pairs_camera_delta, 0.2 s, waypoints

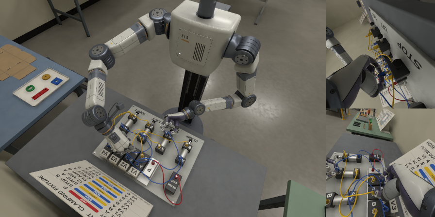R -150 167 787, 25 38 89, 56 69 -45, 21, tips 15 22 124, 16 72 125, 7 43 74, -10 40 66, -21 40 59. L 14 135 903, -39 87 -30, 92 34 -20, 2, tips 18 -33 107, 20 -56 110, 7 -45 62, -10 -43 55, -22 -42 51. Base. Camera 897, 3 -57 -82

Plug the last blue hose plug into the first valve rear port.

R: position x=+0 y=+0 z=+0 grip=+1 thumb thumb_x=+0 thumb_y=+0 thumb_z=+0 index index_x=+0 index_y=+0 index_z=+0 middle middle_x=+0 middle_y=+0 middle_z=+0 little little_x=-1 little_y=+0 little_z=-1 | L: position x=+0 y=+3 z=+5 rotation rx=+0.4 ry=-1.1 rz=+0.5 grip=-2 thumb thumb_x=-1 thumb_y=-7 thumb_z=-5 index index_x=+2 index_y=+15 index_z=-10 middle middle_x=+0 middle_y=+0 middle_z=+0 ring ring_x=+0 ring_y=+0 ring_z=+0 little little_x=+1 little_y=+1 little_z=+0 | base forward=+0 left=+0 turn_left=+0.0
